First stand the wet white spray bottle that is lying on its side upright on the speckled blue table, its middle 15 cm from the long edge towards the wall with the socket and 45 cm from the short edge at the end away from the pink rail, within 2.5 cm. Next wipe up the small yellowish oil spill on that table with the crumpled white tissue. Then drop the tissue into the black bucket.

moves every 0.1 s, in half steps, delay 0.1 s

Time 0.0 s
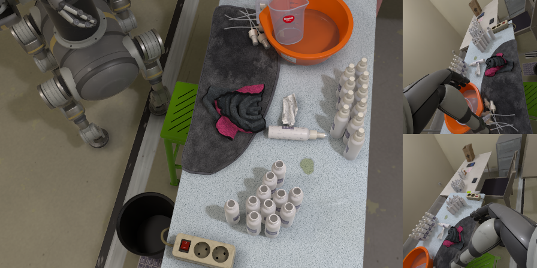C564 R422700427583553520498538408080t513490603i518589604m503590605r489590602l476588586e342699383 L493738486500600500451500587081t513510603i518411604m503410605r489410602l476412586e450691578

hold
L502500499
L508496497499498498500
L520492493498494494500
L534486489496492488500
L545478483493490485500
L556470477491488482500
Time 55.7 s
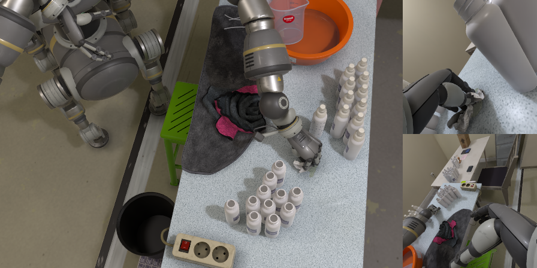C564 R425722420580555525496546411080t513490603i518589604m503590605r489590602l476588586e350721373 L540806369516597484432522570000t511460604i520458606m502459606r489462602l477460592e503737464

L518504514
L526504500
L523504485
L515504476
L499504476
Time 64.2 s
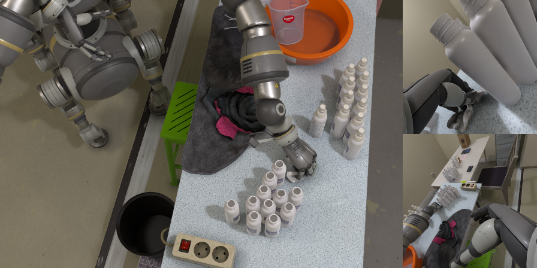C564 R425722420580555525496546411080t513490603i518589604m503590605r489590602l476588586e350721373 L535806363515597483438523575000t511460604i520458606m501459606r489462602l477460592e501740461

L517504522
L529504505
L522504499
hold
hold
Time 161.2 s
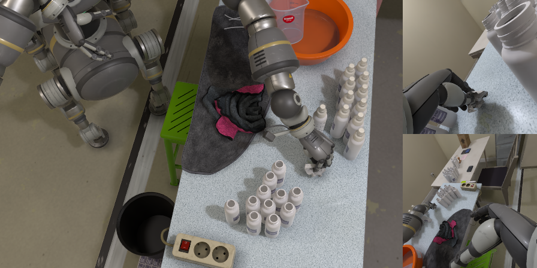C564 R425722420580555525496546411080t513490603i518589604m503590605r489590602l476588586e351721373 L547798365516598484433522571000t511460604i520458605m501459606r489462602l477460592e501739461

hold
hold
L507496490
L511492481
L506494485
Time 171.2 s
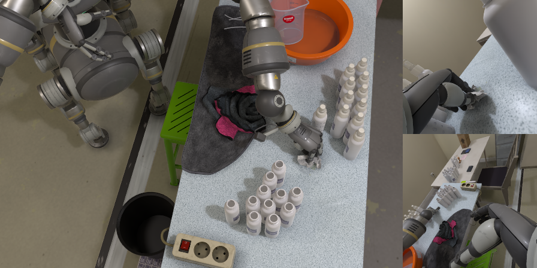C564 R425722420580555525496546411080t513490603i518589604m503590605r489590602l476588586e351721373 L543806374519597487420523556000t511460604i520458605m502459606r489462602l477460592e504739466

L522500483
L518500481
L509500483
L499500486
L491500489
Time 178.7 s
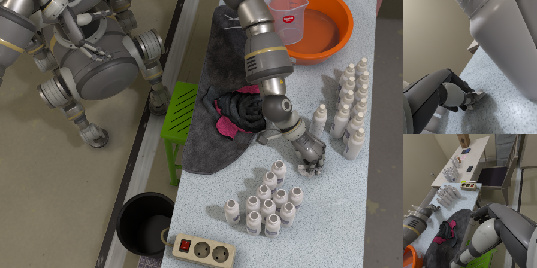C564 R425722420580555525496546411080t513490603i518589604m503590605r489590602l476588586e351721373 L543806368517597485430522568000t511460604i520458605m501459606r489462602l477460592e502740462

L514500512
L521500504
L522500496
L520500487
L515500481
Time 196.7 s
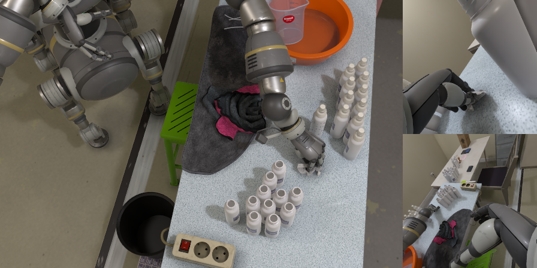C564 R425722420580555525496546411080t513490603i518589604m503590605r489590602l476588586e351721373 L543806368517597485430522568000t511460604i520458605m501459606r489462602l477460592e502742463

L514500495
L505500504
L497500512
L492500519
L489500519
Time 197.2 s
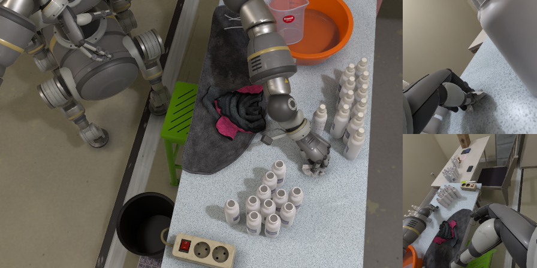C564 R425722420580555525496546411080t513490603i518589604m503590605r489590602l476588586e351721373 L546806368517597485430522568000t511460604i520458605m501459606r489462602l477460592e502743463

L491500517
L493500510
L501500504
L509500495
L514500489
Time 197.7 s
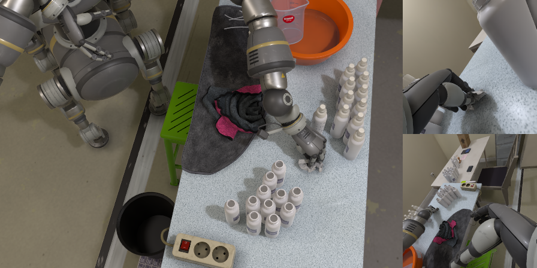C564 R425722420580555525496546411080t513490603i518589604m503590605r489590602l476588586e351721373 L544806371517597485430523568000t511460604i520458605m501459606r489462602l477460592e504742467

L516500485
L514500489
L508500491
L502500499
L494500505
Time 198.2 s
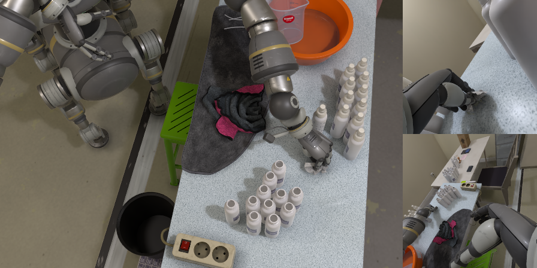C564 R425722420580555525496546411080t513490603i518589604m503590605r489590602l476588586e351721373 L548806368517597485430522568000t511460604i520458605m501459606r489462602l477460592e502743463

L486498511
L481498515
L483500511
L489502506
L494502502
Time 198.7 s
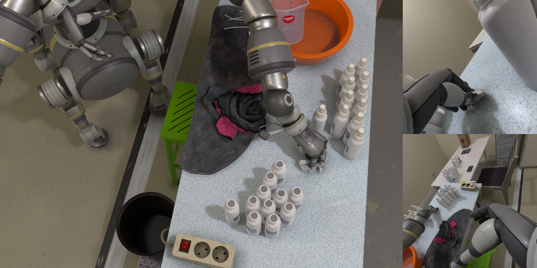C564 R425722420580555525496546411080t513490603i518589604m503590605r489590602l476588586e351721373 L545805371517597485430522568000t511460604i520458605m501459606r489462602l477460592e504741466

hold
hold
hold
hold
hold
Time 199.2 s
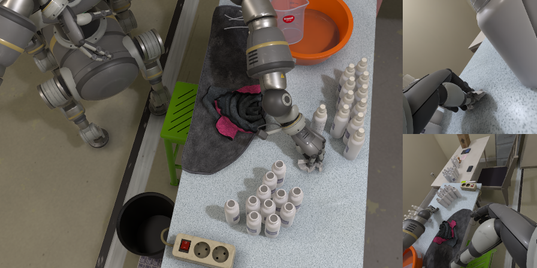C564 R425722420580555525496546411080t513490603i518589604m503590605r489590602l476588586e351721373 L544806371517597485430522568000t511460604i520458605m501459606r489462602l477460592e504741467

L501500494
L506500488
L509500483
L513500480
L509500483
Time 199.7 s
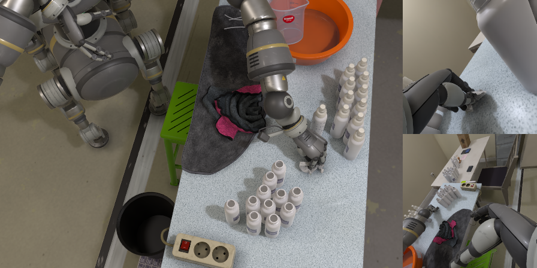C564 R425722420580555525496546411080t513490603i518589604m503590605r489590602l476588586e351721373 L545806369517597485430522568000t511460604i520458605m501459606r489462602l477460592e503742464

L504500489
L496500495
L490500503
L485500509
L481500512
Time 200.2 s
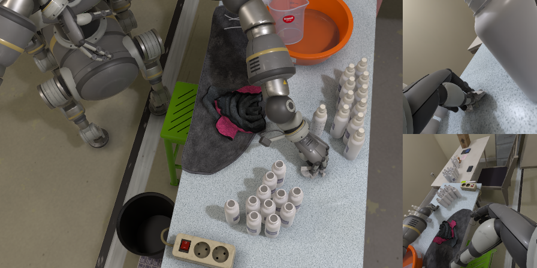C564 R425722420580555525496546411080t513490603i518589604m503590605r489590602l476588586e351721373 L545806366517597485430522568000t511460604i520458605m501459606r489462602l477460592e502743461

L482500509
L488500507
L497500500
L505500491
L511500484
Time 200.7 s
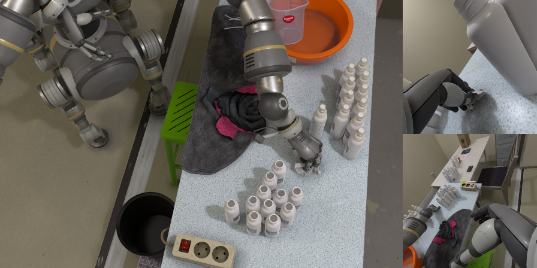C564 R425722420580555525496546411080t513490603i518589604m503590605r489590602l476588586e351721373 L541806368517597485430523568000t511460604i520458605m501459606r489462602l477460592e503741464

L515500483
L515500486
L508500491
L501500502
L495500509
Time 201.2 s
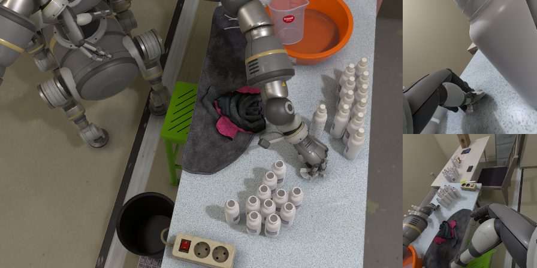C564 R425722420580555525496546411080t513490603i518589604m503590605r489590602l476588586e351721373 L545806365517597485430522568000t511460604i520458605m501459606r489462602l477460592e501743460

L489500516
L486500518
L489500516
L496500511
L504500505
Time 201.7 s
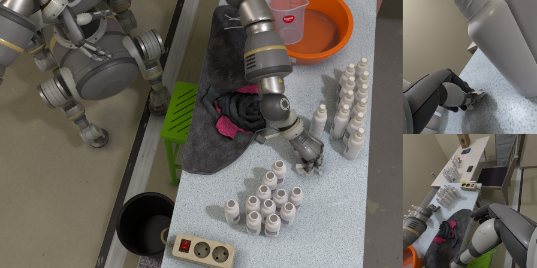C564 R425722420580555525496546411080t513490603i518589604m503590605r489590602l476588586e351721373 L542806368517597485430523568000t511460604i520458605m501459606r489462602l477460592e503741464

L510500497
L517500489
L520500487
L518500491
L513500497
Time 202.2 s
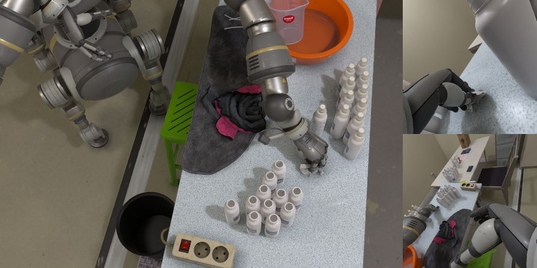C564 R425722420580555525496546411080t513490603i518589604m503590605r489590602l476588586e351721373 L545806368517597485430522568000t511460604i520458605m501459606r489462602l477460592e502742462

L504500505
L496500511
L491500517
L487500520
L489500516
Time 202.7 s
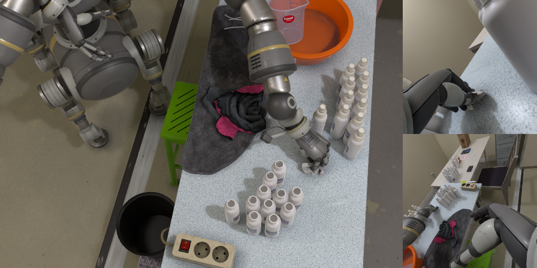C564 R425722420580555525496546411080t513490603i518589604m503590605r489590602l476588586e351721373 L546806369517597485430522568000t511460604i520458605m501459606r489462602l477460592e503742464

L493500510
L502500503
L511500494
L513500487
L516500485
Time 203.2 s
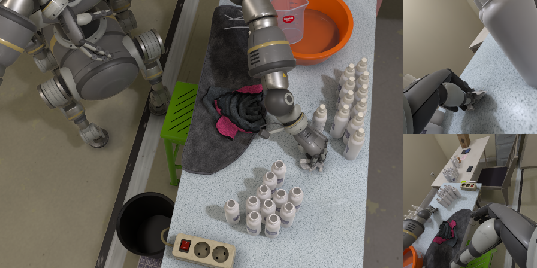C564 R425722420580555525496546411080t513490603i518589604m503590605r489590602l476588586e351721373 L545806371517597485430523568000t511460604i520458605m501459606r489462602l477460592e504741466

L515500486
L507500490
L497500500
L489500506
L484500512
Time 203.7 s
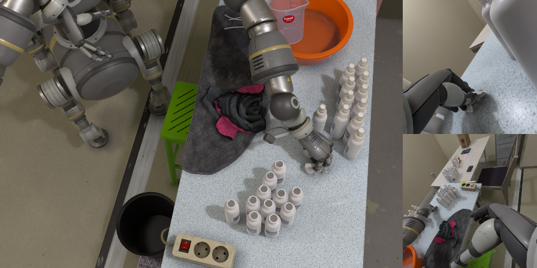C564 R425722420580555525496546411080t513490603i518589604m503590605r489590602l476588586e351721373 L548806368517597485430522568000t511460604i520458605m501459606r489462602l477460592e502742463

L481500512
L485500509
L488500504
L494500502
L498500501
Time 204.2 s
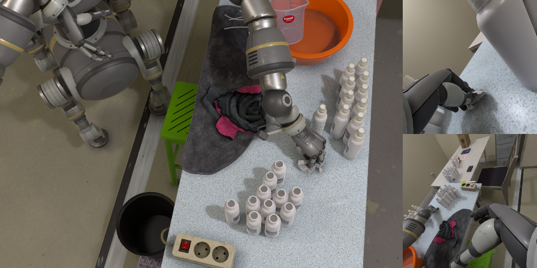C564 R425722420580555525496546411080t513490603i518589604m503590605r489590602l476588586e351721373 L543806371517597485430523568000t511460604i520458605m501459606r489462602l477460592e504741466

hold
hold
hold
hold
L504500495
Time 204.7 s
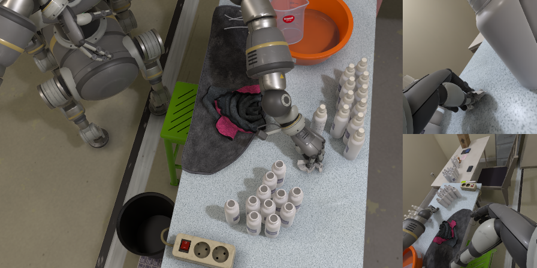C564 R425722420580555525496546411080t513490603i518589604m503590605r489590602l476588586e351721373 L543806371517597485430522568000t511460604i520458605m501459606r489462602l477460592e504741466

L506500488
L508500481
L511500479
L509500483
L503500488
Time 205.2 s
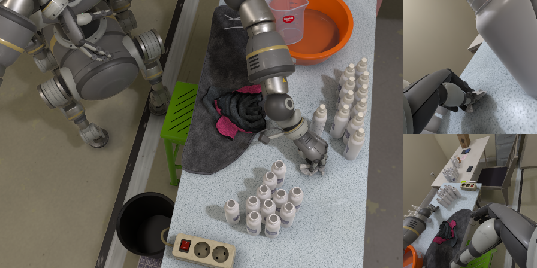C564 R425722420580555525496546411080t513490603i518589604m503590605r489590602l476588586e351721373 L545806367517597485430522568000t511460604i520458605m501459606r489462602l477460592e502742462

L495500496
L488500504
L485500509
L483500513
L486500511
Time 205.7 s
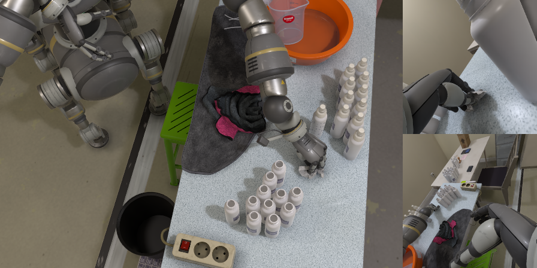C564 R425722420580555525496546411080t513490603i518589604m503590605r489590602l476588586e351721373 L543806367517597485430522568000t511460604i520458605m501459606r489462602l477460592e502741462

L489500506
L499500498
L508500491
L513500485
L515500483
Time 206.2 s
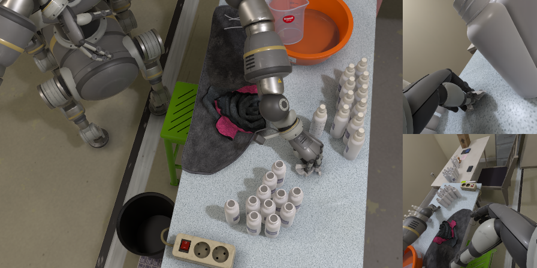C564 R425722420580555525496546411080t513490603i518589604m503590605r489590602l476588586e351721373 L542806368517597485430523568000t511460604i520458605m501459606r489462602l477460592e502741463

L513500487
L509500495
L500500503
L493500510
L489500516
